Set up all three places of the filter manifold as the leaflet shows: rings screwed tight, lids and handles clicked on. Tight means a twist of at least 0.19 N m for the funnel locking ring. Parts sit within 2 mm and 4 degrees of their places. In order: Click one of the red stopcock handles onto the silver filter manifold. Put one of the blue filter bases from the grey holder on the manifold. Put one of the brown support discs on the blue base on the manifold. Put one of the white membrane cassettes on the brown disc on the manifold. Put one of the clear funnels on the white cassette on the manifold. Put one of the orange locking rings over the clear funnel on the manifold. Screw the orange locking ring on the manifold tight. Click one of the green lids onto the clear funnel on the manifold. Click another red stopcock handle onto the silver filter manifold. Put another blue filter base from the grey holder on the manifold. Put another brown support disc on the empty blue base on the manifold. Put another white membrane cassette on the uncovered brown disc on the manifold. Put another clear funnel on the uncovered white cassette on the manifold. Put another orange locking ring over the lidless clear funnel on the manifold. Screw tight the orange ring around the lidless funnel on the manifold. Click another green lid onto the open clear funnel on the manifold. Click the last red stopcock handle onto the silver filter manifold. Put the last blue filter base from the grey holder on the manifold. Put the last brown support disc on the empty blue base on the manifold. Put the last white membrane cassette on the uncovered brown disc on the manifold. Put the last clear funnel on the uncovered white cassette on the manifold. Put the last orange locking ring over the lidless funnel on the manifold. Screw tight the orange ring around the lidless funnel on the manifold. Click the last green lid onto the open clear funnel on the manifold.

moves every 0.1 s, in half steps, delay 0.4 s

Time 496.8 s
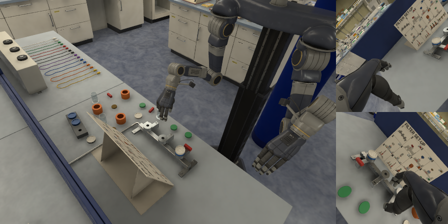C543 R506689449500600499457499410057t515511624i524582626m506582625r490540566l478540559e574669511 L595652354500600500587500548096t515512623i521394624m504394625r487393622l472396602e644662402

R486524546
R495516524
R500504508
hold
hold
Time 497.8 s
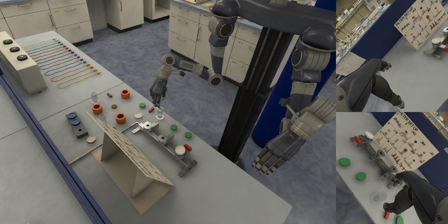C543 R497695476500600500457500410057t515511624i524582626m506582625r490540566l478540559e576669509 L595652354500600500587500549096t515512623i521394624m504394625r487393622l472396602e644662402

R502578501
R502552501
R502524501
R501508502
R501502502
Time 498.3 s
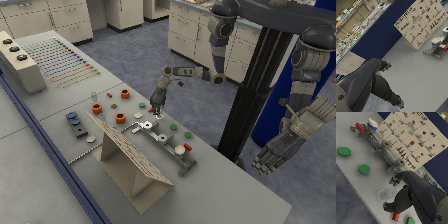C543 R497715476500600500457500410057t515511624i524582626m506582625r490540566l478540559e580669510 L595652354500600500587500549096t515512623i521394624m504394625r487393622l472396602e644662402

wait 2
Rt500508500i500492500m500492500
Rt500512500i500488500m500488500
Rt500512500i500488500m500488500
Rt500511500i500487500m500488500
Rt500510500i500494500m500495500
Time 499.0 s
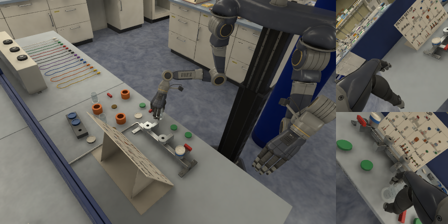C543 R497718476500600500457500410057t515511624i524582626m506582625r490540566l478540559e581669511 L595652354500600500587500549096t515512623i521394624m504394625r487393622l472396602e644662402

Rt500502499i500498499m500499499
Rt501511497i499495498m500496498r500501498l501500498
Rt502519494i498490497m499491496r500500497
Rt502522494i498489497m499490496r500500497l501500497
Rt502522494i498487497m500488496r500500497
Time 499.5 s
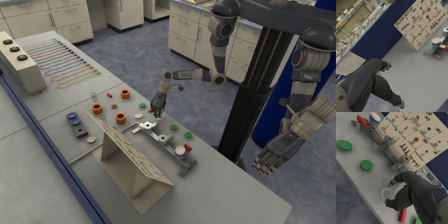C543 R497718476500600500457500410031t515522625i524568626m506568626r490540566l478540559e581669511 L595652354500600500587500549096t515512623i521394624m504394625r487393622l472396602e644662402

Rr500500497l500500498
Rr500500497l500500498
Rr500500497l500501498
hold
Rr500501497l500501498
